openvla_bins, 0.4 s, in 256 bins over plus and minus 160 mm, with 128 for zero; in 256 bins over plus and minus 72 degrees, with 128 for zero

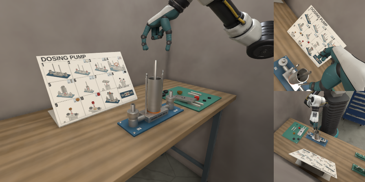R 73 -166 521, -1 94 34, -87 -17 46, 72, tips 15 3 124, 24 90 125, 6 90 125, -10 40 66, -21 39 59. Base. Camera 1133, -1 -95 -33

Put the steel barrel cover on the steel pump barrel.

127 129 127 128 128 128 192 128 128 128 128 128 128 128 128 128 128 128 128 128 128 128 128 128 128
